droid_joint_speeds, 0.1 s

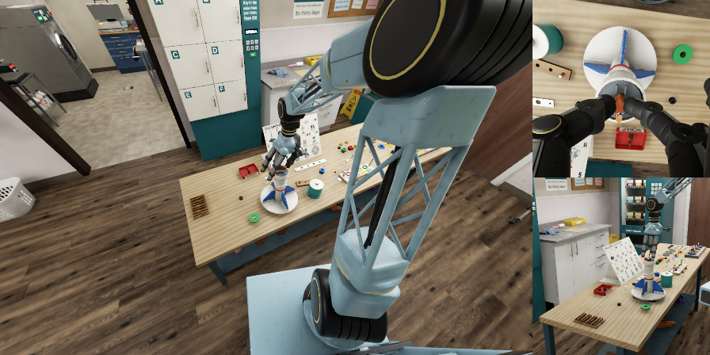R joints 13 15 17 116 -5 51 -105, 604 18 303, 0 1 -100, -36 93 1, 5, tips 0 -17 175, 30 99 175, 0 11 177, -30 99 175. Torso joints 505. Base. Camera 19 192 876, 67 -10 -73, -14 -99 0

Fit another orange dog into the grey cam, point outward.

[-0.19, -0.02, -0.08, 0.12, -0.30, -0.18, 0.40, 1.00, 0.000, 0.000, 0.000, 0.000, 0.000, 0.000, 0.000, 0.000, 0.000, 0.000, 0.000, 0.000, -0.001, 0.000, 0.000, 0.00]
